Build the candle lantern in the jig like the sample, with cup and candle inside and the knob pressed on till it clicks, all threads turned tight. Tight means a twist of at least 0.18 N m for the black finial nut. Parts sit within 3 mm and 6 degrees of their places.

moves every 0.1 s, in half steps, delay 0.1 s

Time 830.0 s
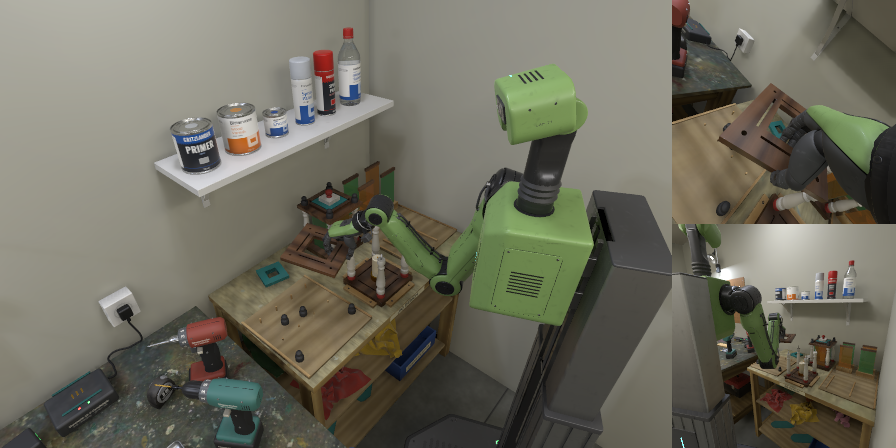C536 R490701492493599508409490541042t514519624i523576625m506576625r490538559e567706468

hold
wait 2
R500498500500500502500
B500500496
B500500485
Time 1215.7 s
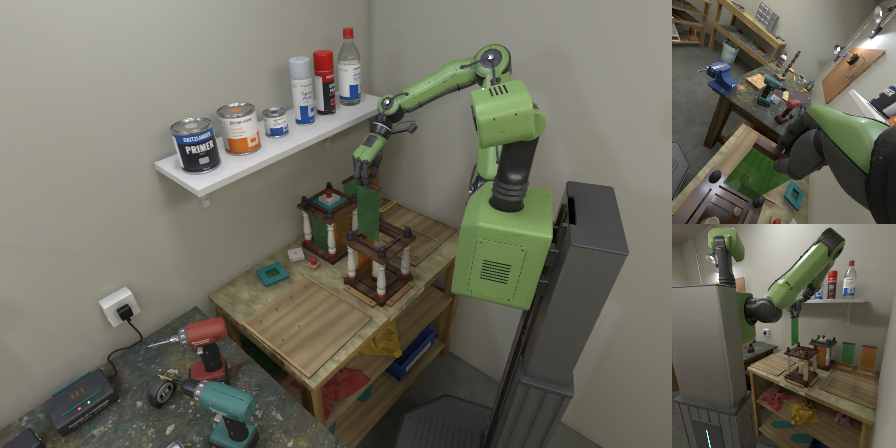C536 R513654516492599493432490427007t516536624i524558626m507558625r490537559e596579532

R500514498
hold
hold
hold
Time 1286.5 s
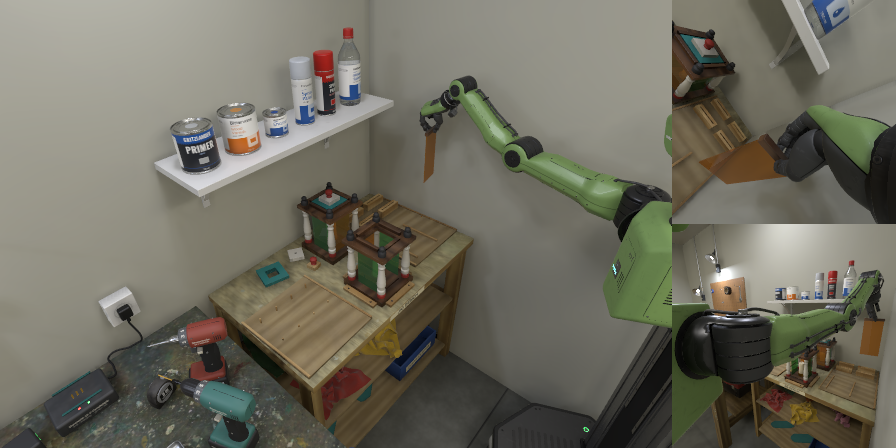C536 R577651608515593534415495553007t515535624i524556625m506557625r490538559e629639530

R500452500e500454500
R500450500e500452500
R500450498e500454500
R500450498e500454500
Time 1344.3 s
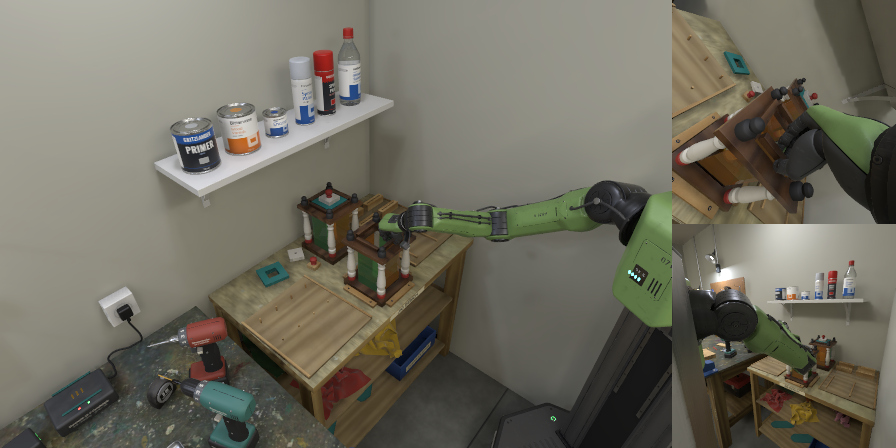C536 R533709516517591537422490562008t516535624i524558625m506557626r489541556e612689503

hold
R500498500
hold
hold
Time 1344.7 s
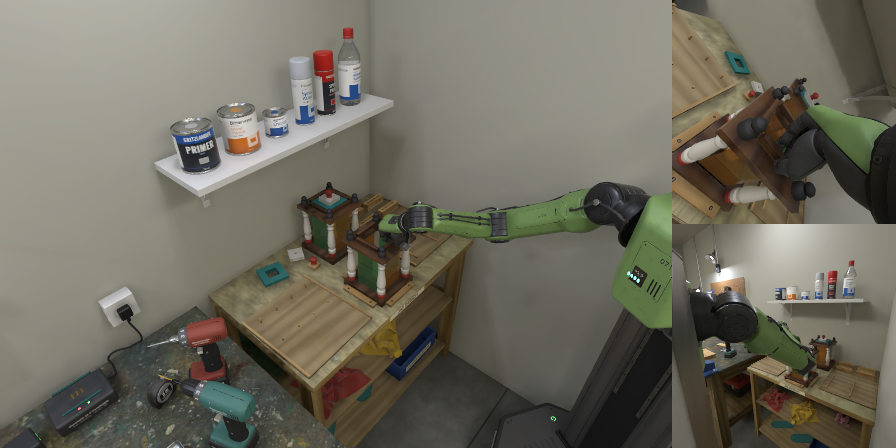C536 R533709515517591537422490562008t516535624i524558625m506558626r489541556e612690503

R500500500t500507498i500497499m500497499
Rt500501500i500499500m500499500
Rt500499500i500501500m500501500
Rt500498500i500503500m500503500
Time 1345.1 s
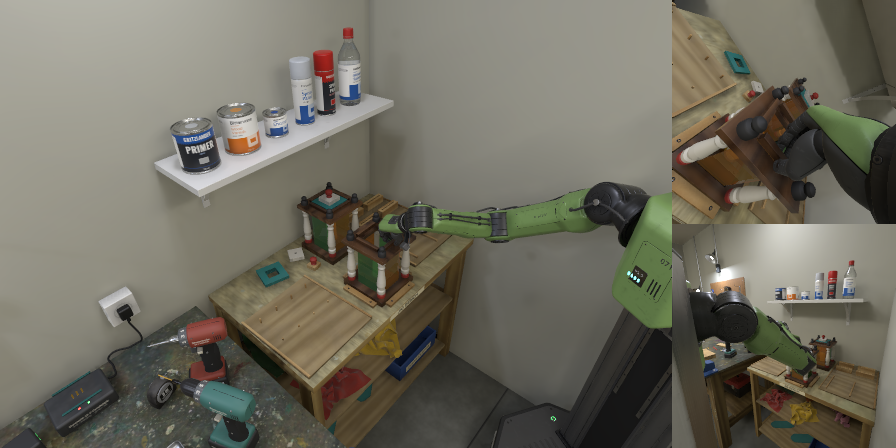C536 R533709516517591537422490562009t516534624i524559626m506558627r489541556e612689503

Rt500497500i500504500m500504500
Rt500495500i500505500m500507500r500500502
Rt500496500m500505499r500499505
Rt499498500r501499506
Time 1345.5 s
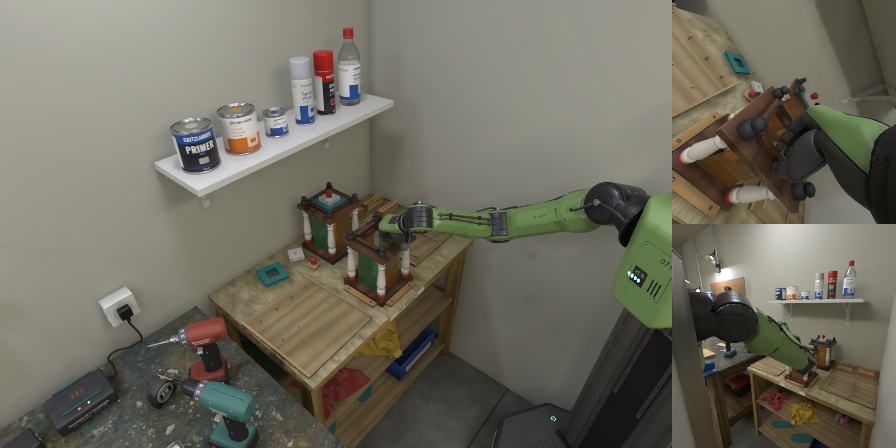C536 R533709515517591537422490562018t516530625i524563625m506564626r489541557e612689503

Rr501499506
Rr500500505
hold
hold
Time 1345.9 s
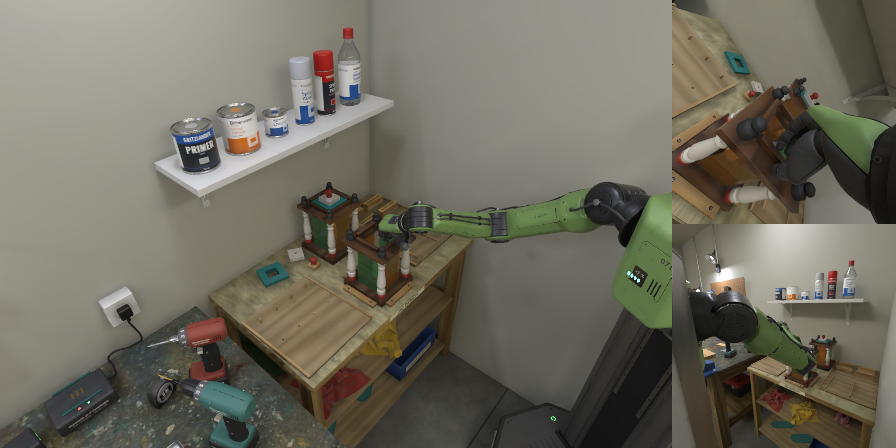C536 R533709515517591537422490562021t515529625i524565626m506565625r490540565e612689503

Rr500500501
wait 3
R500486500500502500500t500493500i500506500m500506500
R500472500t500490500i500510500m500509500
R500462500500502500500
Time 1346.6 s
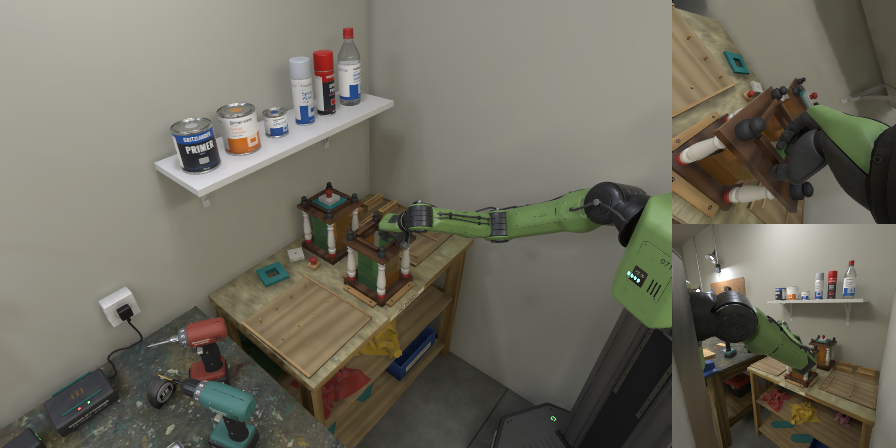C536 R533707516518591536423490563026t515526625i524567626m506568625r490540566e611689503

R498460498500504500500
R484452495496504506500
R467448488491504512500
R441460477483504521500
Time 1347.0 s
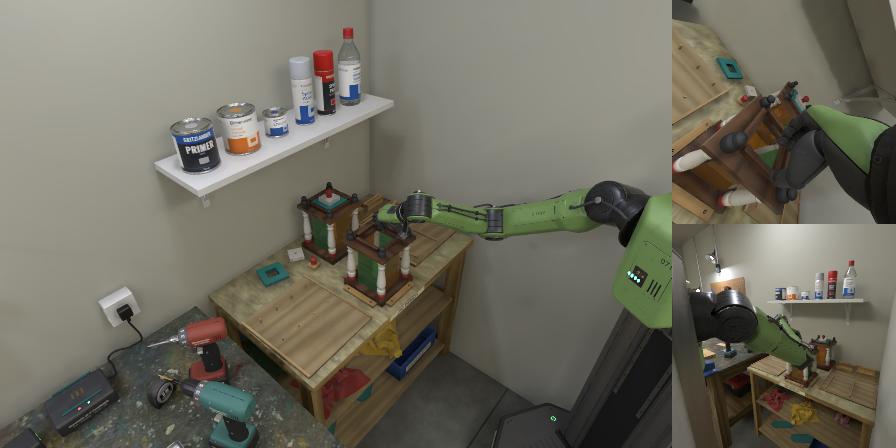C536 R531698515516593534425489565040t515519625i524575626m506574626r490540566e607686503

R420480466477502529500
R410496458476502533500
R408502455474500533500
R411502448474500533500
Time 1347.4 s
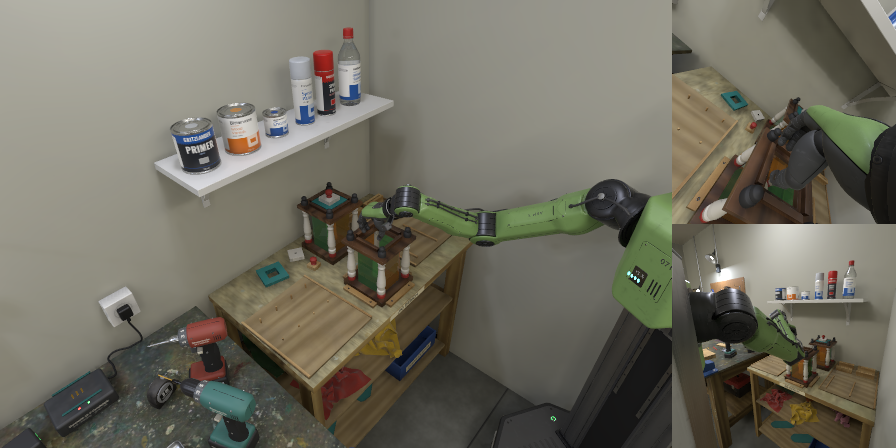C536 R514695507497598519429485569040t515519625i524575626m506574626r490540566e599685495

R413502444474500531500
R419500444475500529500
R427498446477500527500
R444498455481500523500
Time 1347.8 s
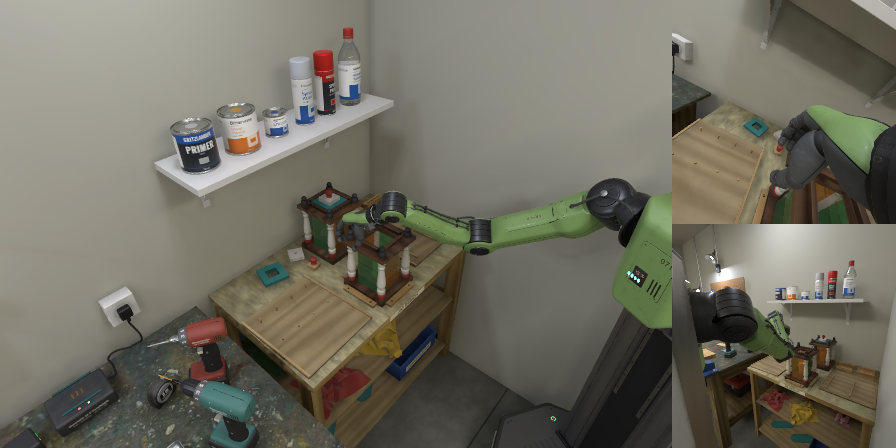C536 R495695495476597500433483572040t515519625i524575626m506574626r490540566e591684485

R462498466487500517500
R481498481
R494498494498500504500
hold
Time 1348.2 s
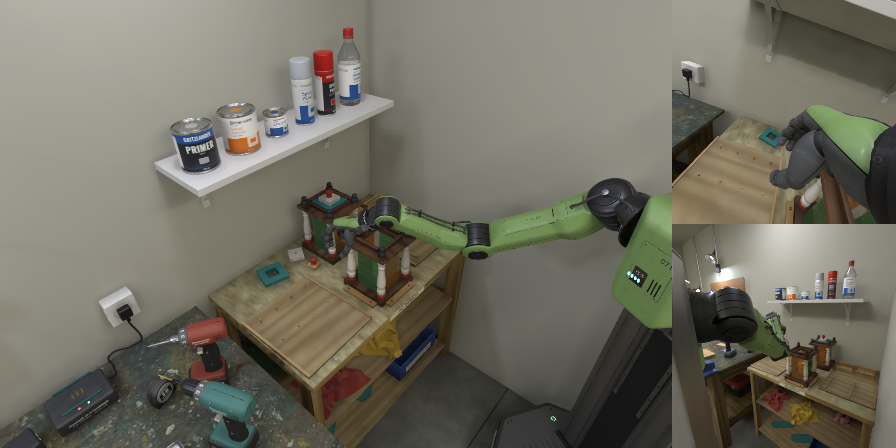C536 R488694489467594492434483573040t515519625i524575626m506574626r490540566e588684480

hold
B500500499
B500500489
B500500472
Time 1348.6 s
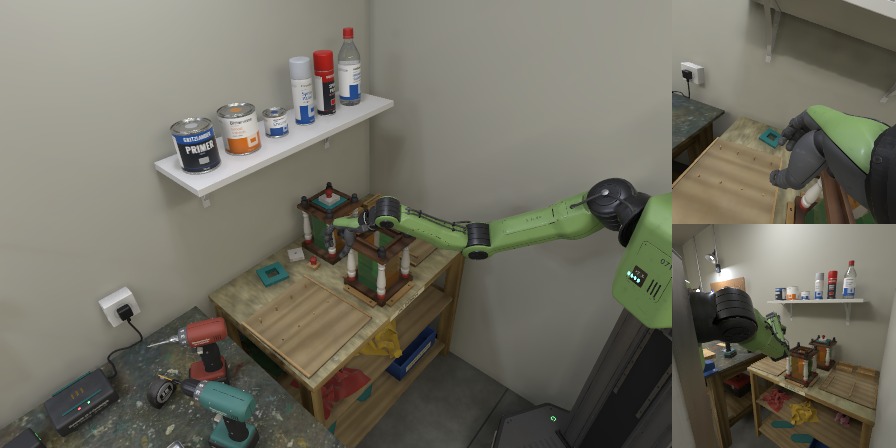C536 R488694489466594492434482573040t515519625i524575626m506574626r490540566e588684480

B500500453
R502498506 B500500444
B500500445
B500500456
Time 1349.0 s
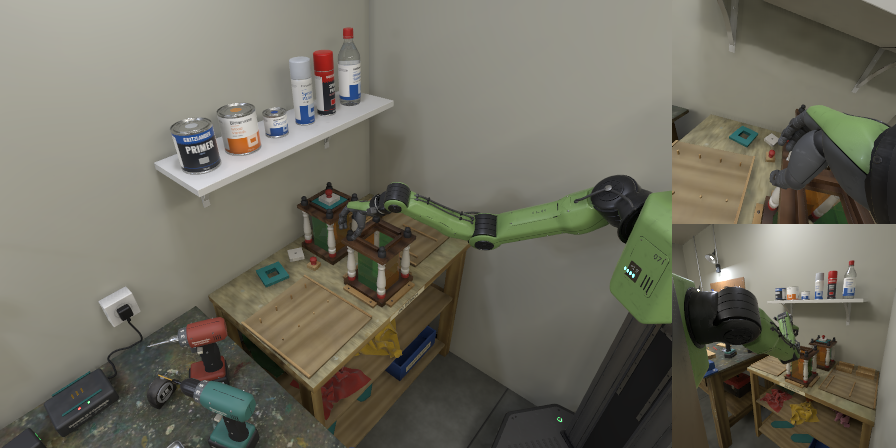C536 R500694515465594497445482581040t515519625i524575626m506574626r490540566e597684490

B500500474
R498500494 B502500492
R498500494 B508500501
B518500502
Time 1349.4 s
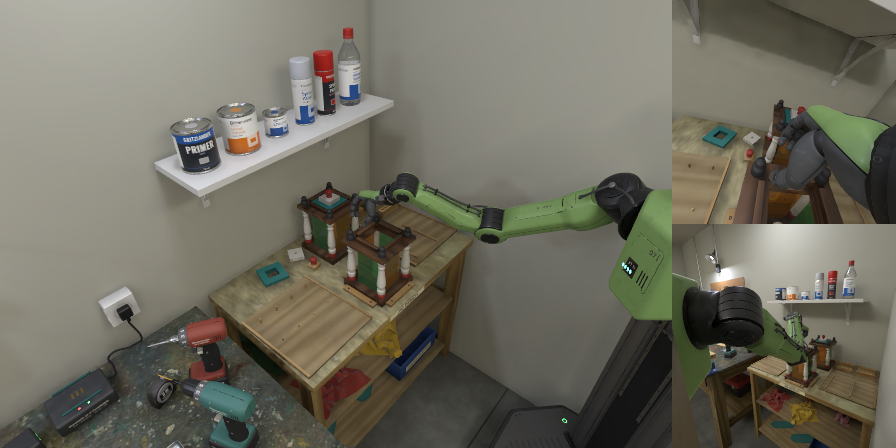C536 R507694526465594499450482585040t515519625i524575626m506574626r490540566e603684497

B528500501
B537500500
B546500500
B553500500
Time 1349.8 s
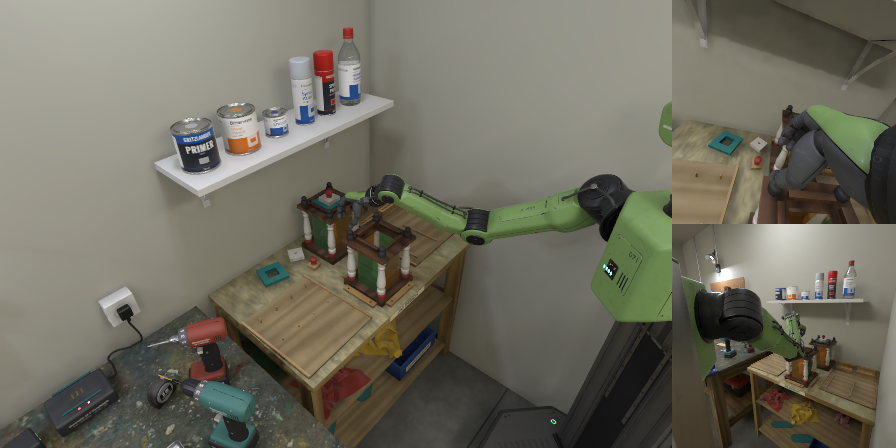C536 R494694525465594499450482585040t515519625i524575626m506574626r490540566e593684496

B559500500
B564500499
B568500499
B570500500
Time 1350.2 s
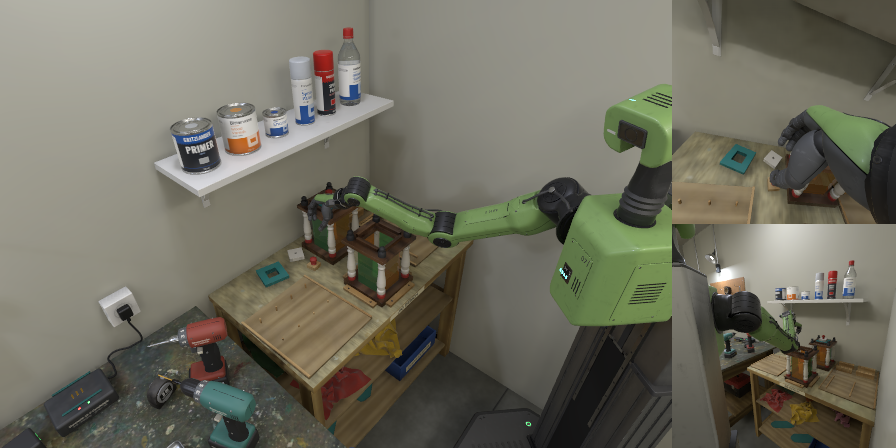C536 R468694524465594499450482585040t515519625i524575626m506574626r490540566e568684495

B571500500
R500500500 B571500500
B569500499
B565500500
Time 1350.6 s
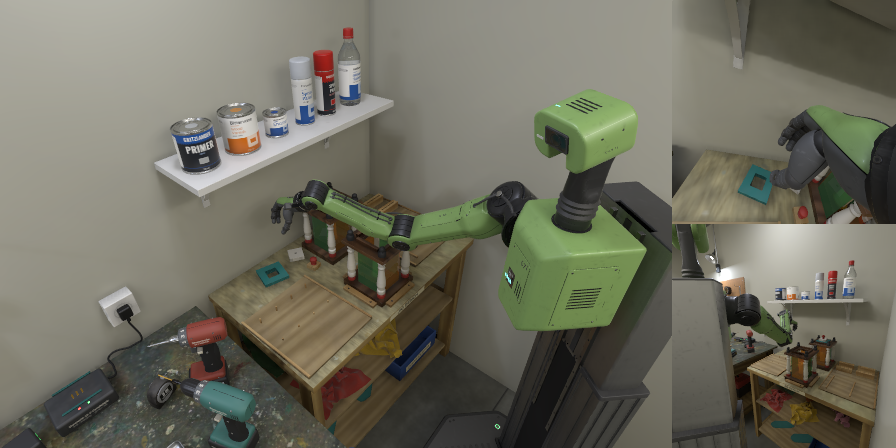C536 R434694522465594499450482585040t515519625i524575626m506574626r490540566e531684492

B561500500
B556500500
B550500499
B542500500
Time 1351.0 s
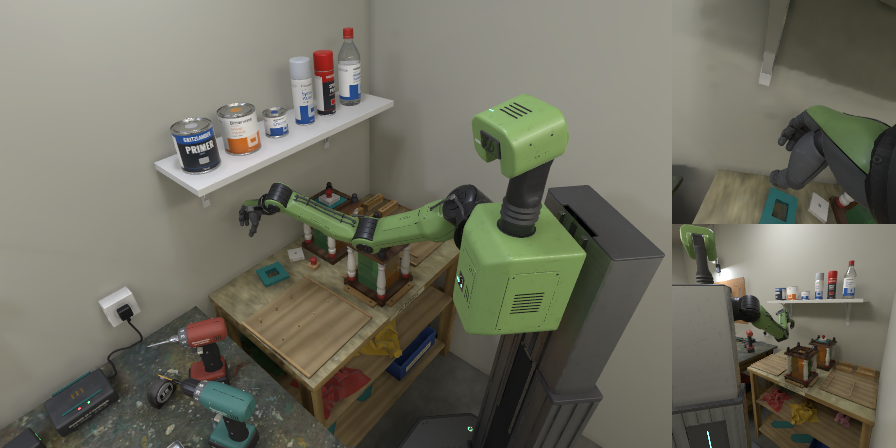C536 R413694520465594499450482585040t515519625i524575626m506574626r490540566e513684491

R502498500500500500500 B533500500
B523500500
B514500500
hold
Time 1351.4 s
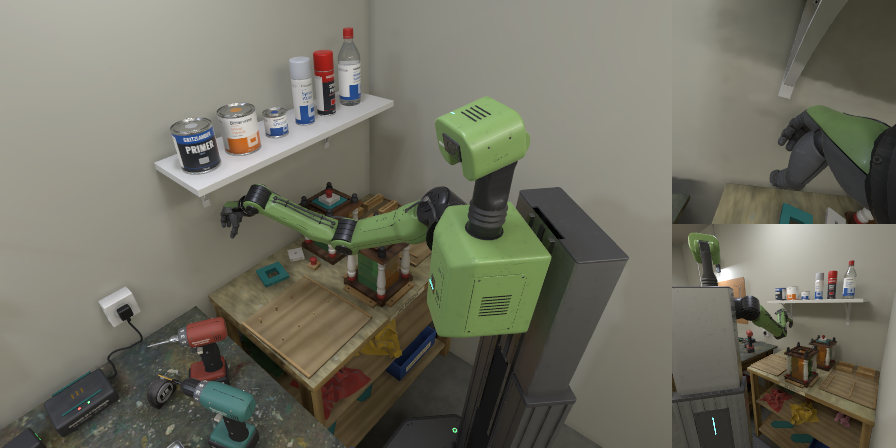C536 R400694520466594499450483585040t515519625i524575626m506574626r490540566e498684490

hold
hold
hold
hold
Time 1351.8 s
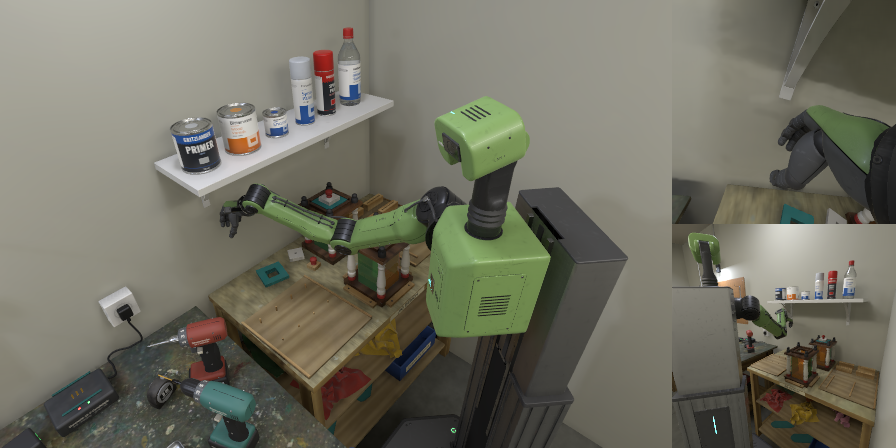C536 R400694519465594499450482585040t515519625i524575626m506574626r490540566e496684490

hold
R500506500e500506500
R502518500e500520500
R500536500e500536500
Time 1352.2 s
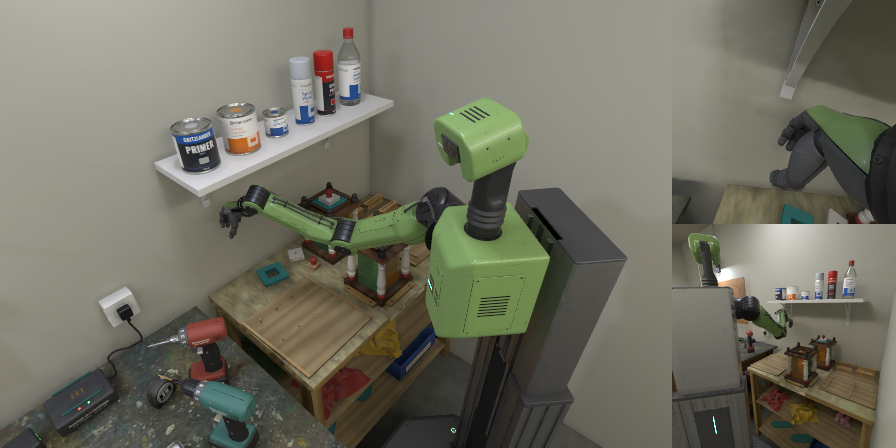C536 R400696519465594499450482585040t515519625i524575626m506574626r490540566e496686490

R498550500e502546500
R498556500e502548500
R500550498e502546500
R502542498e500544500
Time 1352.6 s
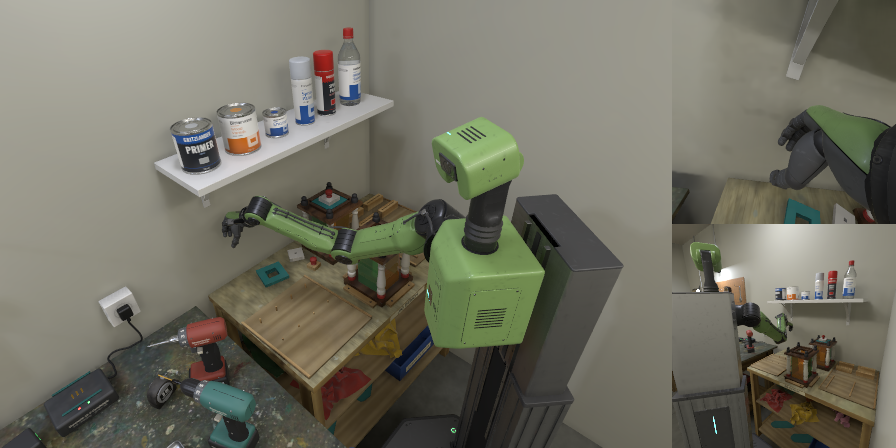C536 R399706520466594499450483585040t515519625i524575626m506574626r490540566e497693490

R502532500e498540500
R500518500e496526500
hold
hold
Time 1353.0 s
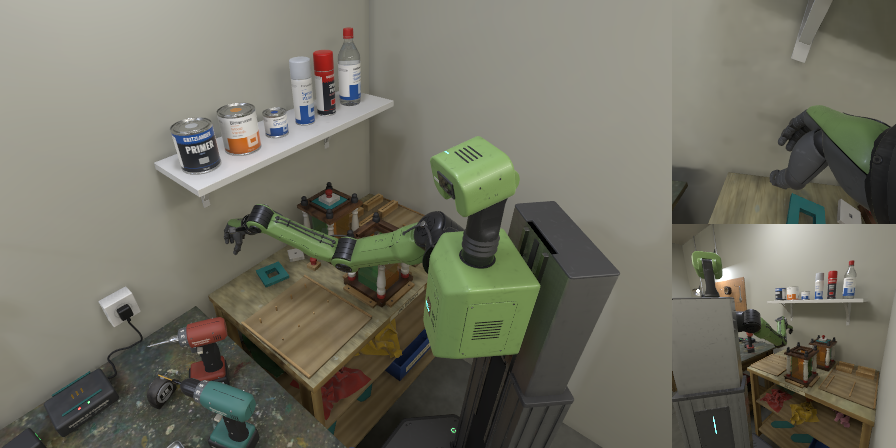C536 R399711519465594499450482585040t515519625i524575626m506574626r490540566e496701490

hold
hold
R502516508500500496500
R507532516500502492500
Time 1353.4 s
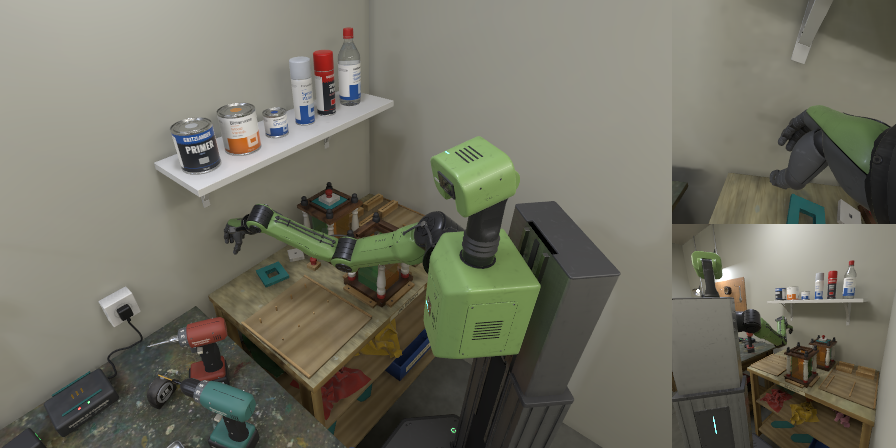C536 R400712520466594499450483585040t515519625i524575626m506574626r490540566e496701490

R513554529499504486500
R520570539499504482500
R528582547499506478500
R533584550499506478500
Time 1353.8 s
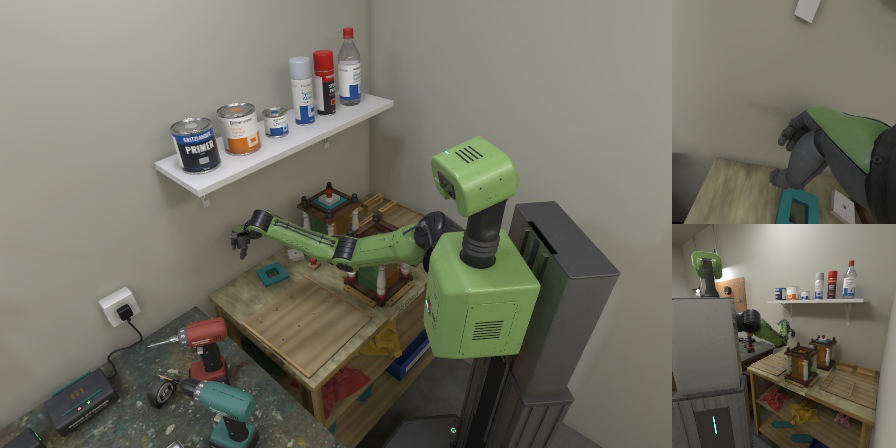C536 R404726527478598499451490587040t515519625i524575626m506574626r490540566e497701491

R539584550499506478500
R543580550499506480500
R547574552501506480500
R545564552501506484500
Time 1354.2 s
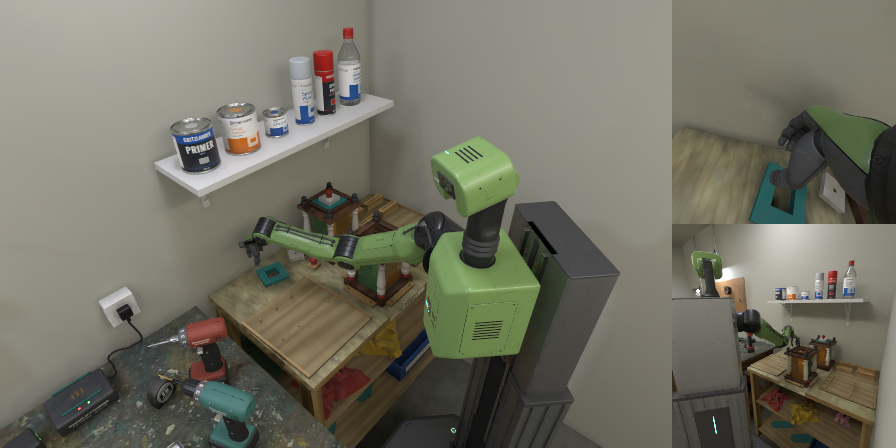C536 R412742537492600499454497589040t515519625i524575626m506574626r490540566e498701493

R536546544501504488500
R526526533502504492500
R515510517
hold
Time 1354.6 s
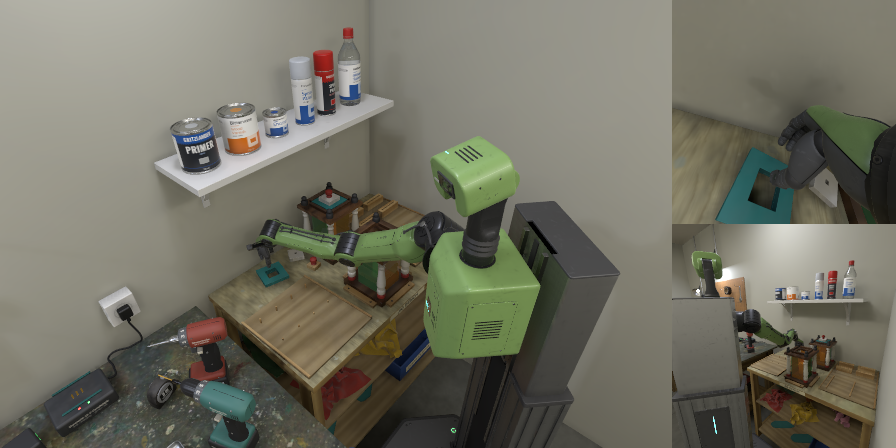C536 R419750545500600500456500590040t515519625i524575626m506574626r490540566e499700495

R502500500
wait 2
R502512498502496498500
R502526498502492496500
R502536498502490496500
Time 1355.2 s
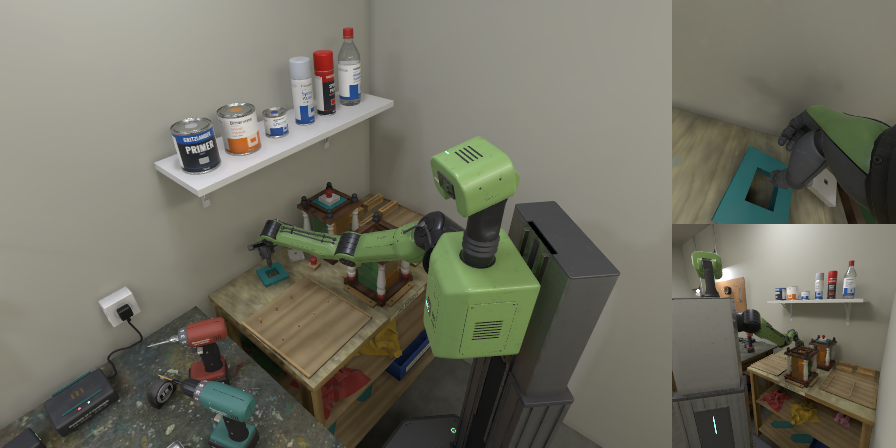C536 R420752545501600501455500589040t515519625i524575626m506574626r490540566e500701495

R500534498502492498500
R500530498500494500500
R500524498500496500500
R500512498
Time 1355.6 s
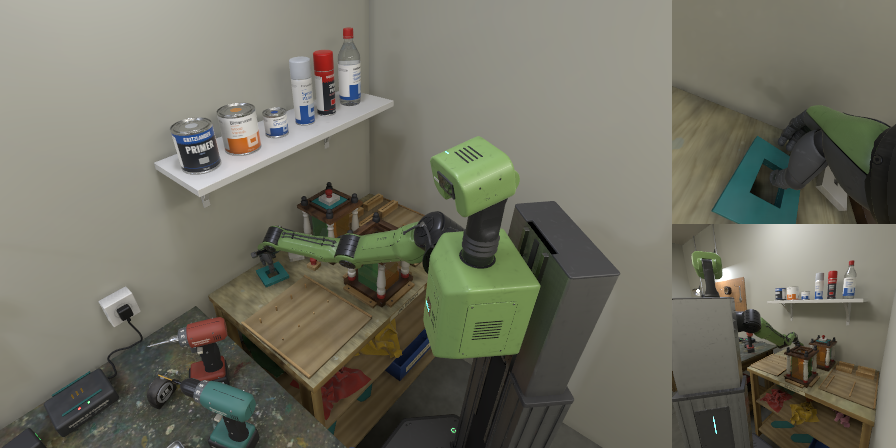C536 R420758545502600501450500587040t515519625i524575626m506574626r490540566e499701494

hold
R500500500
hold
Rt500506500i500495500m500495500
Rt500507500
